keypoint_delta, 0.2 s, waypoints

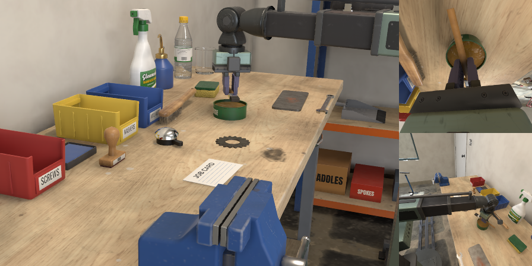R 90 321 1349, 0 100 -2, 99 0 10, 12. Camera 393, 1 31 95, 100 -2 0

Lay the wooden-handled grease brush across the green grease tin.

R500523500512499501488499499
